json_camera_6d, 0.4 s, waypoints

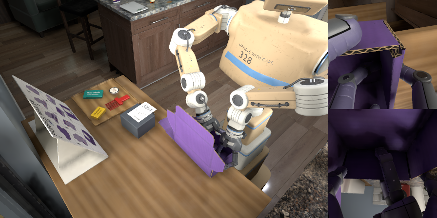R 228 173 908, 43 89 11, 79 -44 43, 123, tips 0 -69 146, 0 71 146. L 238 226 923, -15 88 44, 60 44 -67, 2, tips 0 13 145, 0 -6 142. Base. Camera 830, 1 -71 -71
{"right": {"position": [0.228, 0.173, 0.908], "rotation": [-0.434, 0.103, 0.895, 0.789, -0.436, 0.433], "gripper": 0.123, "thumb": [0.000, -0.069, 0.146], "index": [0.000, 0.071, 0.146]}, "left": {"position": [0.238, 0.226, 0.923], "rotation": [0.785, -0.170, 0.596, 0.603, 0.435, -0.669], "gripper": 0.002, "thumb": [0.000, 0.013, 0.145], "index": [0.000, -0.006, 0.142]}, "base": [0.000, 0.000, 0.000]}

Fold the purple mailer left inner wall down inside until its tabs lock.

{"right": {"position": [0.226, 0.174, 0.908], "rotation": [-0.435, 0.100, 0.895, 0.791, -0.432, 0.433], "gripper": 0.122, "thumb": [0.000, -0.069, 0.146], "index": [0.000, 0.069, 0.147]}, "left": {"position": [0.241, 0.231, 0.930], "rotation": [0.789, -0.172, 0.589, 0.598, 0.436, -0.673], "gripper": 0.000, "thumb": [0.000, -0.010, 0.134], "index": [0.000, 0.019, 0.129]}, "base": [0.000, 0.000, 0.000]}
